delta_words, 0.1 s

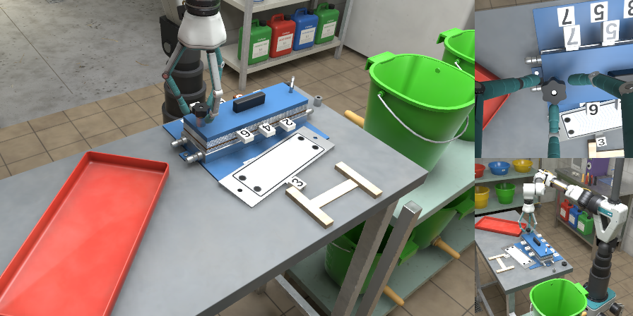R -41 482 732, 0 100 0, 100 0 0, 45, tips 0 -28 200, 25 15 199, -25 15 199. Base. Camera 587, 4 63 77, 100 -7 0

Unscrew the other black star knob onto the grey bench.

R right 1 up 1 cw 38 open 1t500500500i500500500m500500500 B500500500
